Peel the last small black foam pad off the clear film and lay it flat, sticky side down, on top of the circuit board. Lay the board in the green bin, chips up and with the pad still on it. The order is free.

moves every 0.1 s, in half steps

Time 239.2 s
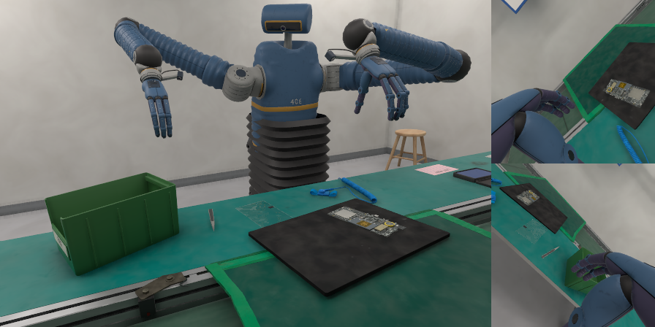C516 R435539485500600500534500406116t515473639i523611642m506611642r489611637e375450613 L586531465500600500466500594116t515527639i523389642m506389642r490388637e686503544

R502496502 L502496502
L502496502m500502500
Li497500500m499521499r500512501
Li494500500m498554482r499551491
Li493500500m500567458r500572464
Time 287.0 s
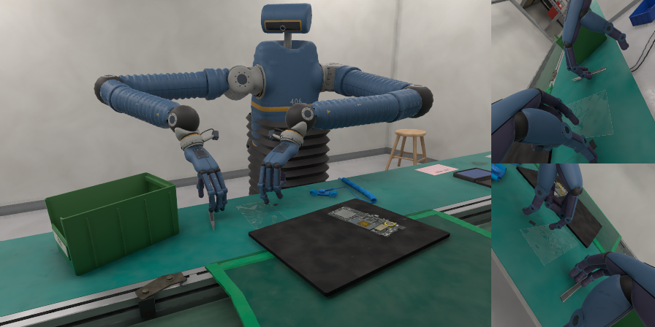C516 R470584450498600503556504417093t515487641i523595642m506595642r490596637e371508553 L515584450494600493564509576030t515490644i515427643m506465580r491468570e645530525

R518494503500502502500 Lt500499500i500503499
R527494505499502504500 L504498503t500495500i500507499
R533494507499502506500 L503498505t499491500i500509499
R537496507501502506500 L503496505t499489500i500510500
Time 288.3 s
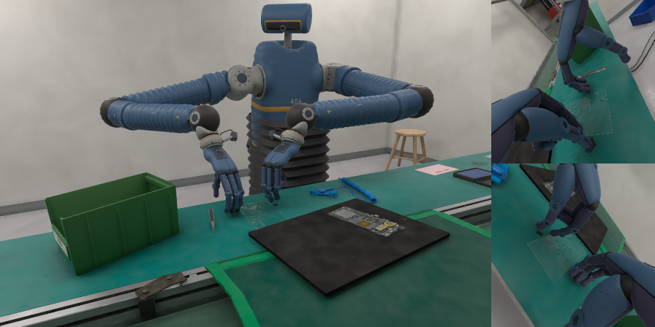C516 R481586452492600503553507416093t515487641i523595642m506595642r490596637e376529546 L515584450494600493564509576005t516474645i516445642m506464580r491468571e646530525

Lt499498499i499500500m500501501r501500500
Li500502499m500501501r501500500
Lt499497499i500502499m500501498r500500498
Lt499499499i500499500m500501501r499500501
Lm500501502
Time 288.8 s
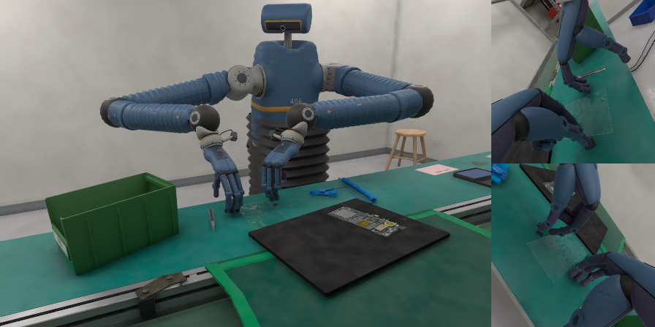C516 R481586452492600503553507416093t515487641i523595642m506595642r490596637e376529546 L515584450494600493564509576000t517471644i515447641m506464580r491468569e646530525

Lr500500502
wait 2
L503502505500496500500
L505508505500490500500t499502499
R502498502 L506510503
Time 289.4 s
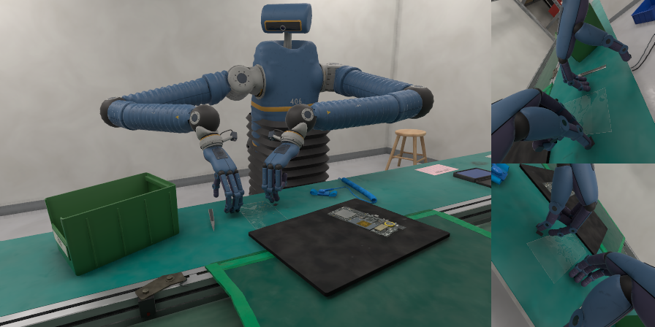C516 R481586452492600503553507416093t515487641i523595642m506595642r490596637e376529546 L516585450494600493561509578000t517470644i515446642m506465581r491468571e646531525

L502508502
R502498502 L502506502
R502500502 L500504502
R504500503 L502504502
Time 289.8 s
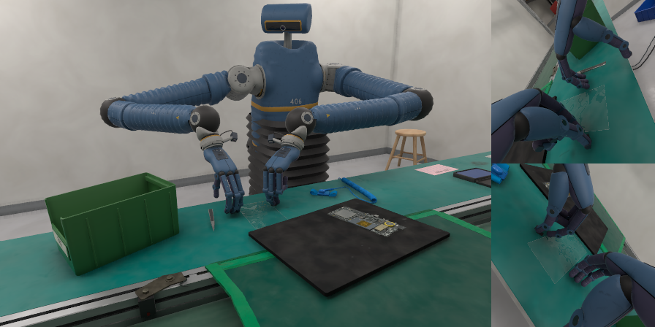C516 R481586452492600503553507416093t515487641i523595642m506595642r490596637e376529546 L516587450494600493561509579000t517469644i515446642m506465581r491468571e646533525

L502506502t498504499
R504500503 L502508502
R506500503 L500510502t497505499
R507500505i501501500
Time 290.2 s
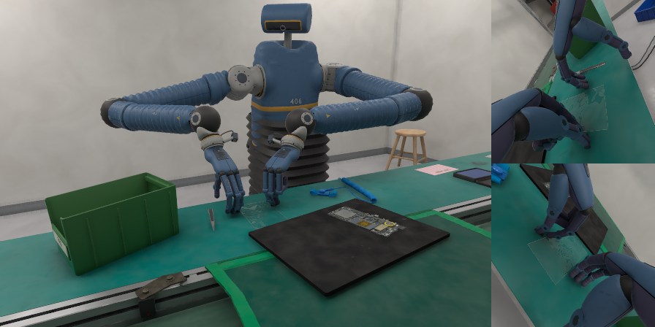C516 R481586452492600502553506416093t515487641i522595642m506595642r490596637e376530546 L516587451494600493561509579000t516469644i515446642m506465581r491468571e646533525

R507500505 Lt497506498m500501501
R509500504
R509498504i502501500 Lt498507498
R507498505
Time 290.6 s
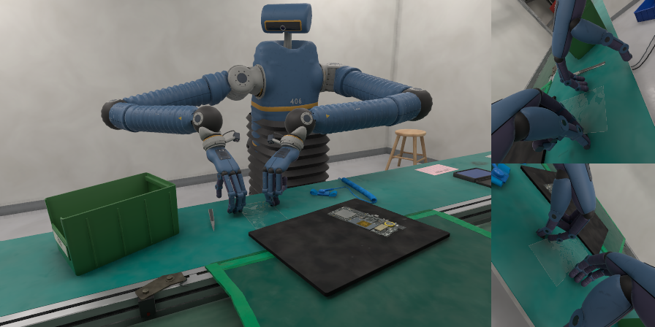C516 R483587452492600502553506416093t515487641i523595642m506595642r490596637e377531546 L516587451494600493561509579000t516469644i515446642m506465581r491468571e645533525

R505498505 Lt498508498
Lt497509498m499500501
hold
Lt497509498
Ri503501500 Lt497510498
hold
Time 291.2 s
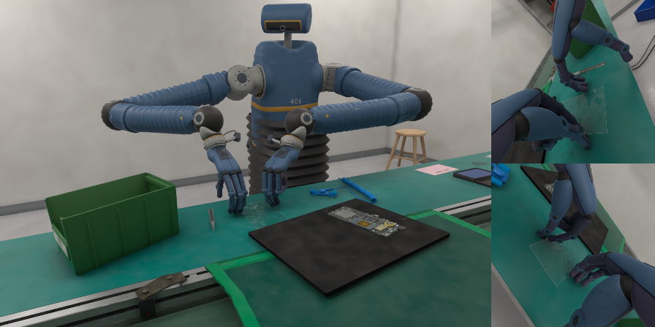C516 R483587453492600502553506415093t515487641i522595642m506595642r490596637e377531545 L515587451494600493561509579000t515470644i515446642m505465582r491468571e645533525

R505498505i503501501
R507498505 Lt497510498
Lt497511498m499501501
R507500505 Li500499500
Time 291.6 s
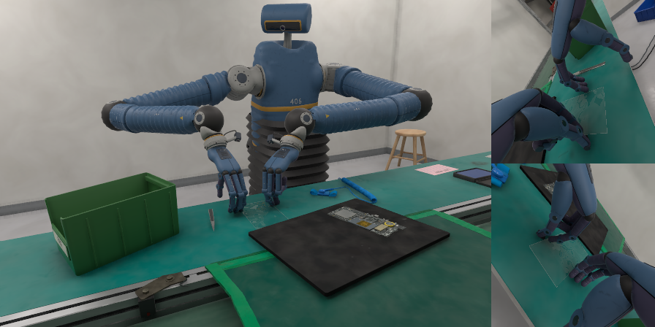C516 R483586453492600502552506415092t515487641i522594643m506595642r490596637e377532545 L515587451494600493561509579000t515470644i516446642m505465582r491468571e645533525

R507500505i504502500
Lt497511499i501499501
Ri505503500
Lt497512499
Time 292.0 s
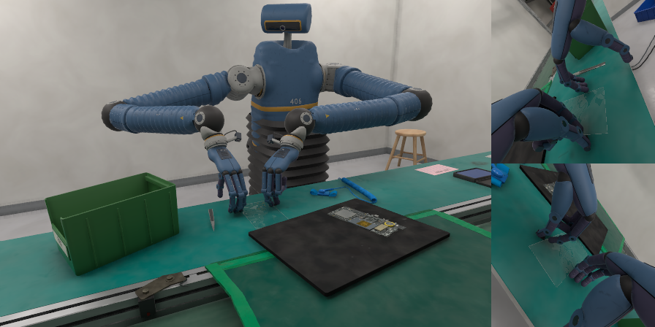C516 R483586452492600502552506415092t515487641i522594643m506595642r490596637e377532545 L515587450494600493561509579001t515471644i517445643m504465582r491468571e645533525

hold
Ri505504499 L506510503498500502500t497511499
L507510505493500505500
Ri506504500 L509510506491500506500
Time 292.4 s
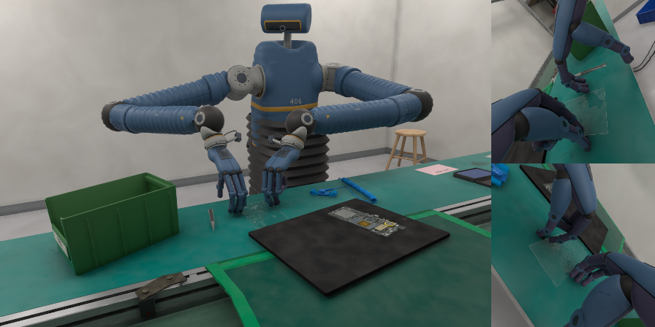C516 R483587452491600502552506415093t515487641i522595642m506595642r490596637e377532545 L515587450492599490560513579002t515472644i517445643m504465582r491468571e646534526

Ri506504500 L511510508488500508500t497510500i501500500
L511510506490500508500
hold
R502500502 Lt496511500
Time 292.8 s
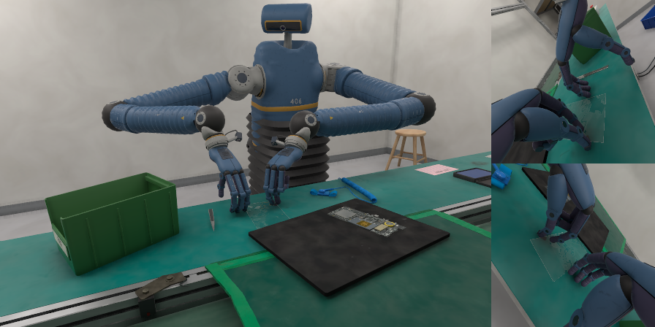C516 R484586453492600502553506415094t515487641i527598642m506595642r490596637e377532545 L516587451488598485560519578001t515471645i518445643m504466582r491468571e650538528

Ri500499500 L504512503498500500500i499500500
Ri499499501 Lt496511500
Ri498498501
R500498502i498498501 L504514501
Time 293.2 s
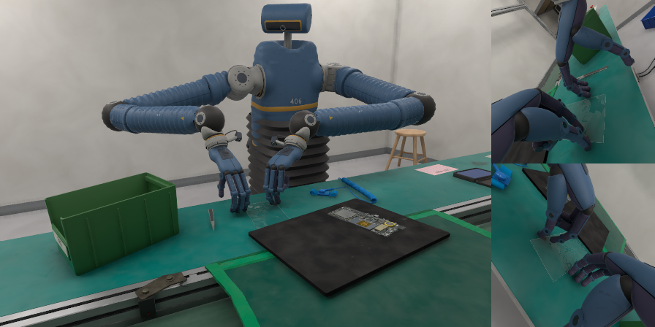C516 R484586453492600502553506416094t515487641i526598642m506595642r490596637e377532545 L516587451488598485560519578001t515471645i517445643m504466582r491468571e650538528

R496498499i497498500 Lt497512499
R493494497i496497500 L504512501
R489490496 L506508501e496502497
R486488497 L506502503t497511499
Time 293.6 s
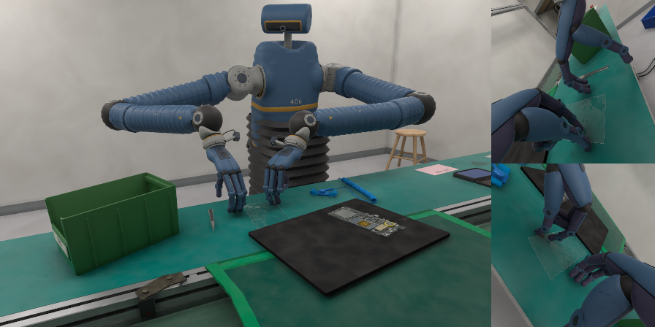C516 R482586452492600503553507416093t515487641i522595642m506595642r490596637e377531545 L516587451488598485560519578002t515473645i517445643m504466582r491468571e650537528

R482490497 L505498505
R481492494i501501500 L505492507
R483496495 L503490515500500498500t498506499
R484496497 L502492521t499503499
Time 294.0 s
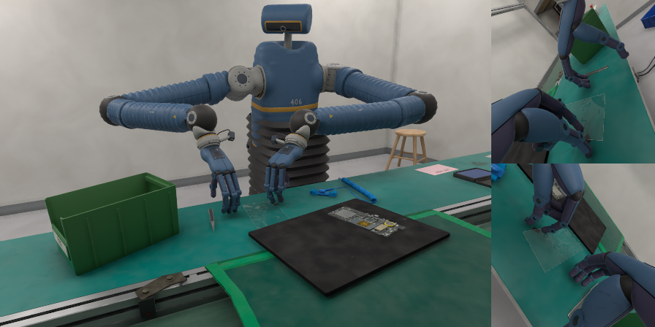C516 R478585450492600503553507416093t515487641i523596642m506595642r490596637e375527547 L517586453489598485560518578009t513479644i517445643m504466583r491468571e651536528

R490496498 L502496523t501496500
R496496501 L500500518t502494500
R500498502 L498504512502500500500t502494500
L495504507
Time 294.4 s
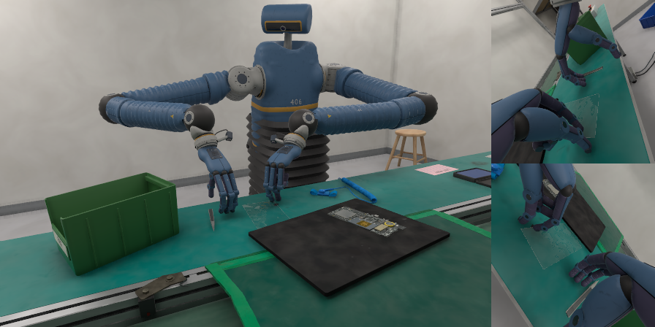C516 R477585450492600503553507416093t515487641i523596642m506595642r490596637e375525548 L516587455489598486560518578003t515474644i517445643m504466583r491468571e652537528

L493502503i499500500
L492500500
L490500498t501498500
L488500498t501497500
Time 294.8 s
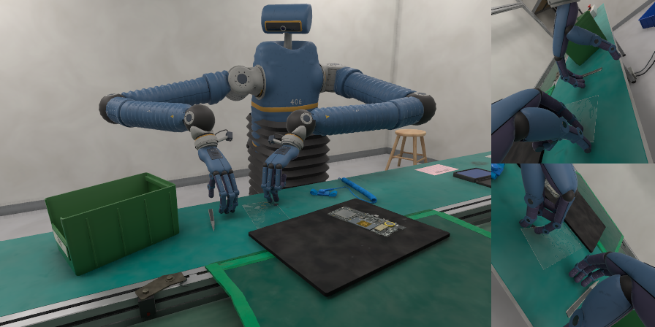C516 R477585450492600503553507416093t515487641i523596642m506595642r490596637e375525547 L515587455489598486560518578003t514474644i517445643m504466583r491468571e650537528

L488500498
L488500498
L490500498t501496500e481498494
L490500498
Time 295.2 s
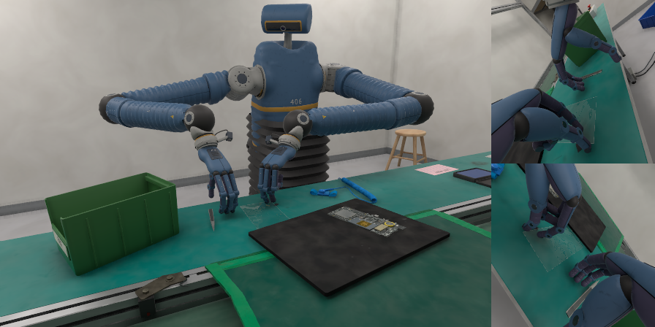C516 R477585450492600503553507416093t515487641i523596642m506595642r490596637e375525547 L512587454489598486560517578003t515473644i516445643m504466583r491468571e648537527

L490500498
L492500498t501497500
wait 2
Lt501496500
Li501500500
Lm499500500
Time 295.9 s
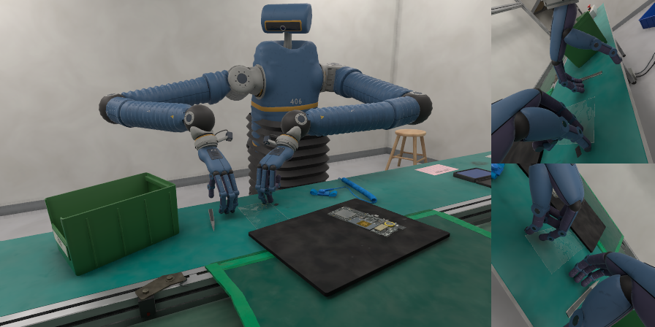C516 R477585450492600503553507416093t515487641i523596642m506595642r490596637e375525547 L511587454489598486560518578002t515472644i517445643m504465583r491468571e646536526

hold
R502496502 Li499500500
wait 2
R505496505 L500496502
R509496506 L502492502500498500500
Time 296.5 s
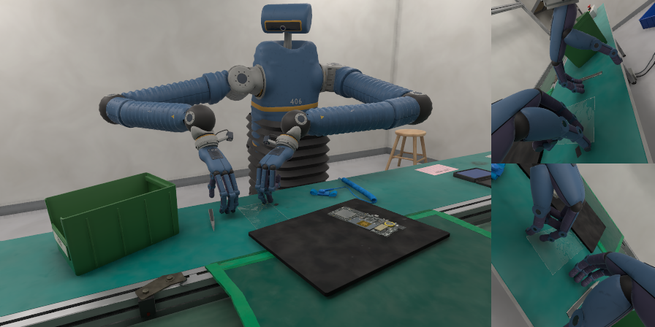C516 R478585451492600503553507416093t515487641i523596642m506595642r490596637e375526547 L511587454489598486560517578001t515471644i517445643m504465583r491468571e646536526

R511496506 L508488500500498498500i500500499
R513498509 L513484496m499500500
R513498509 L518486491502500498500t500501500i501500500
R513500507 L520492490505500497500t499502500
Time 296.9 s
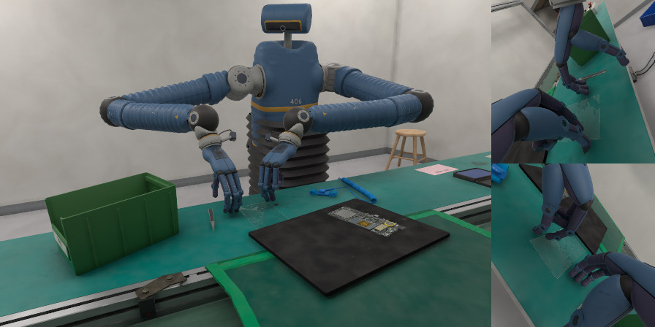C516 R480586452492600503553507416093t515487641i523596642m506595642r490596637e376528547 L513585453490599487559516579000t516470644i518445642m503465583r491468571e647535526

R509500504 L520498490505500497500
R506498503 L516500493m499500500
L509502498502500498500
L504502501
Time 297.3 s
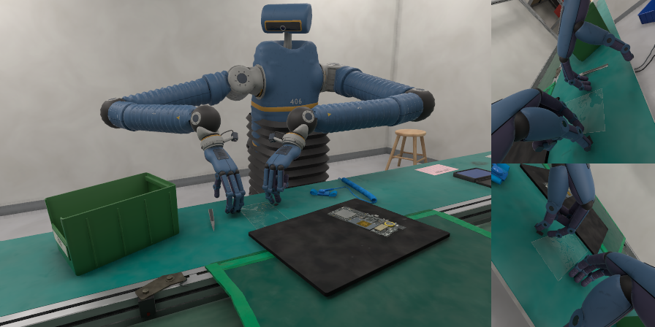C516 R481586452492600503553507416093t515487641i523596642m506595642r490596637e376529546 L516586451492599490560513579001t515472644i518445642m503465583r491468571e648534526

hold
Lm499500500
Li501500500
hold
R502496502 Lm499500500
L502500502
L500504500
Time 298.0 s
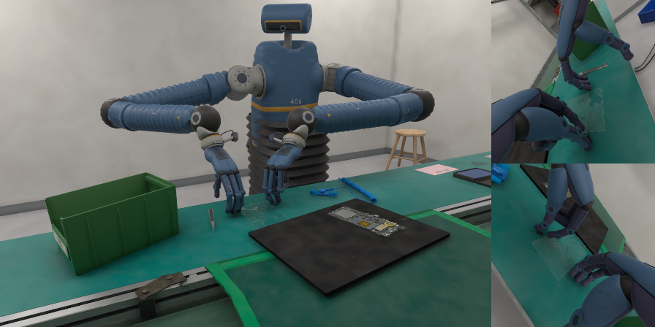C516 R481586452492600503553507416093t515487641i523596642m506595642r490596637e376529546 L516586451493599490560512579001t515472644i520445642m502465583r491468571e648534526

L500506500m499500500
L502506502
L502508502
L502510502i501500500m499500500
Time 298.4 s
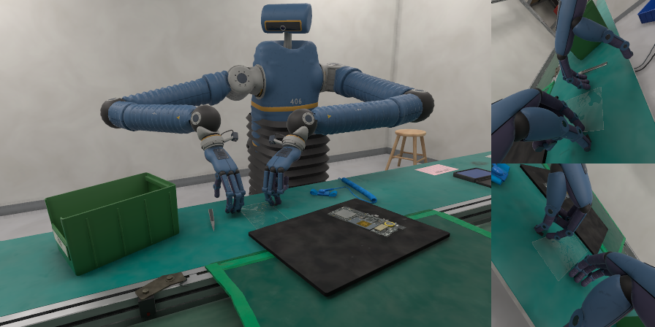C516 R481586452492600503553507416093t515487641i523596642m506595642r490596637e376530546 L516587451492599490560512579002t515472644i520445642m501465583r491468571e647535526

L502512502
Lm499500500
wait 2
R502498500
R504500501 Lr499500500
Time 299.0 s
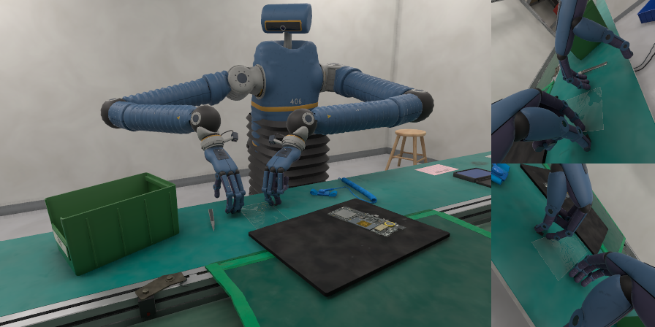C516 R481586452492600503553507416093t515487641i523595642m506595642r490596637e376530546 L516587451493599491560512579001t515471644i521445642m501465583r491468571e647535526

R506500503 Lt501501500
R506502503i500501500
R506502503
R506502503
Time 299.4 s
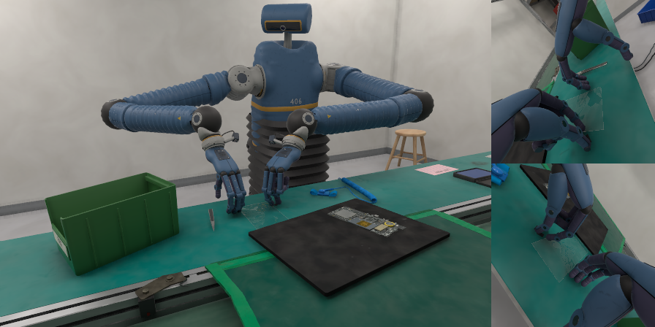C516 R482587452492600502553506416092t515487641i522594642m506595642r490596637e377531546 L516587451493599490560512579001t515471644i521445642m501465583r490468571e647535526

R505502505
R507502505 Li501500500
Ri502502501
R505500505
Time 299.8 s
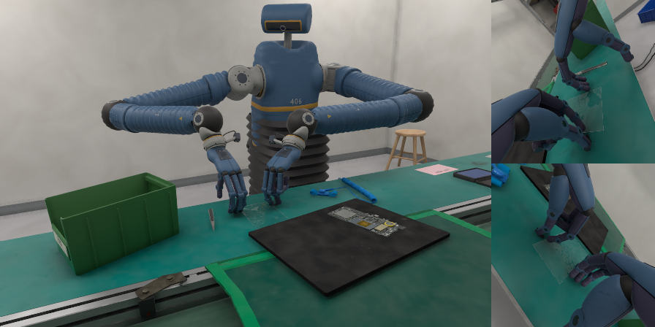C516 R483587452492600502553506415092t515487641i522595642m506595642r490596637e377532545 L516587451493599491560512579001t515471644i522446642m501465583r490468571e647535526

R505502505i502502501
R507502505i502502500 Lt500502500
R507502505
Li499500500
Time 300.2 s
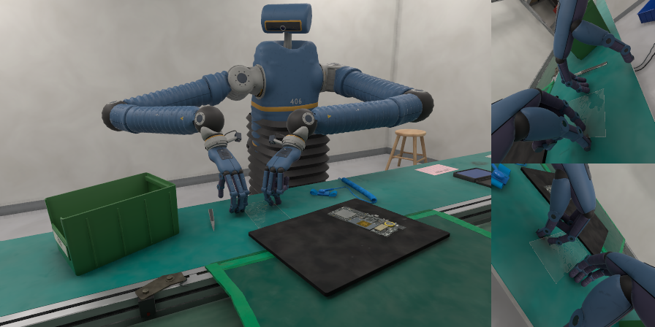C516 R484587452492600502553506415093t515487641i523595642m506595642r490596637e377532545 L516587451493599490560512579001t515472644i522446642m501465583r490468571e647535526

R503502505i502502500
R503502505
hold
hold
R496498501i501500501 L502504502
